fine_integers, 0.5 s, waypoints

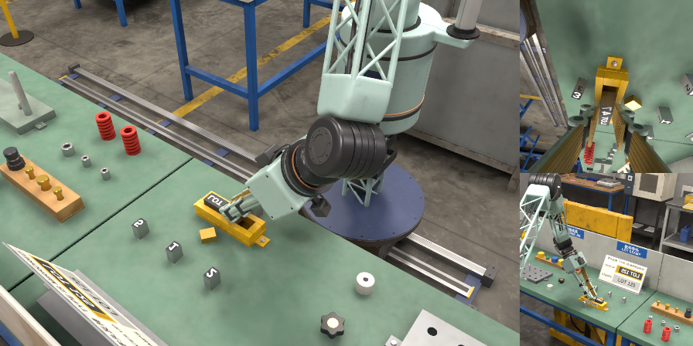R 820 97 64, 0 -65 -76, 100 0 -1, 25. Camera 1288 555 735, -57 -48 -67, -63 78 -3
81973,9707,6360,18019,18151,-6786,2518

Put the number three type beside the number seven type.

81973,9632,6335,18019,18174,-6787,4018
